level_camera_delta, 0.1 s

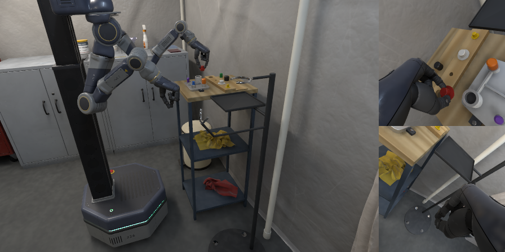R -94 358 913, 0 100 0, 95 0 30, 0, tips 14 38 123, 19 49 125, 6 44 68, -10 41 61, -21 40 55. L 63 284 1314, 1 100 0, -99 1 17, 6, tips 14 -31 124, 15 -60 126, 7 -44 64, -10 -42 56, -22 -42 51. Base. Camera 1231, -2 45 89, 100 4 0

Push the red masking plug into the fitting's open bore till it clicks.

R500500500t501504499i500502500m500500500r500499500l500500500 L479505478500500501494t502483495i503520492m500500498r500500500l500500499 B500500500
